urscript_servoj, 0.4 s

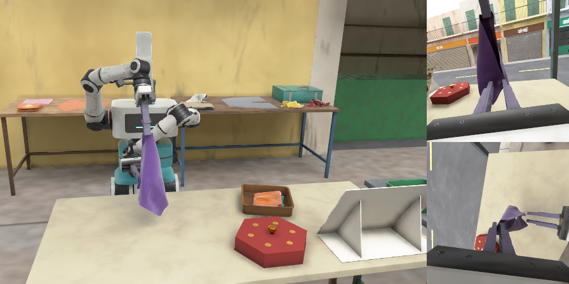R joints 139 1 -118 51 -54 81 129, 598 -26 1194, 46 6 -88, -88 -6 -47, 8. L joints 109 -16 -125 103 34 -108 136, 535 -39 988, 99 16 -4, 16 -99 0, 26. Torso joints 286. Base. Camera 2008 -117 1606, -93 23 -30, 23 97 4
servoj([2.4180, 0.0243, -2.0615, 0.8957, -0.9431, 1.4163, 2.2508]) # right
rq_move(238) # right
servoj([1.9087, -0.2808, -2.1797, 1.7950, 0.5976, -1.8886, 2.3712]) # left
rq_move(203) # left
set_torso([0.286])
set_base([0.000, 0.000, 0.0000])

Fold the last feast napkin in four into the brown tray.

rq_move(245) # right
servoj([1.9146, -0.2708, -2.2000, 1.7621, 0.5891, -1.8385, 2.3633]) # left
